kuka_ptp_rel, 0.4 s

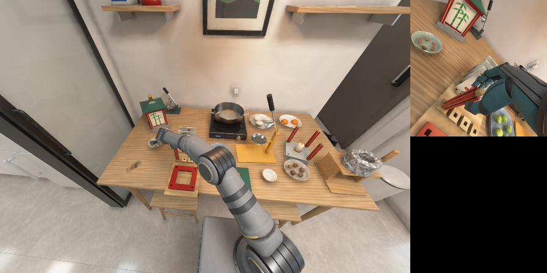R joints -40 56 13 60 -51 48 74, 529 401 170, 0 0 -100, 100 1 0, 32, tips 13 17 105, 20 62 105, 6 61 105. Torso joints 565. Base. Head 6 46. Camera 20 168 788, 69 7 -72, 10 -100 0

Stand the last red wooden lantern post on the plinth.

PTP_REL {A1 -0.07, A2 0.30, A3 -0.17, A4 0.00, A5 -0.10, A6 -0.28, A7 0.23}
GRIP(28.3)
SET_thumb({thumb_x -0.1, thumb_y 2.9, thumb_z -0.1})
SET_index({index_x 0.0, index_y -2.4, index_z 0.3})
SET_middle({middle_x 0.0, middle_y -2.9, middle_z 0.0})
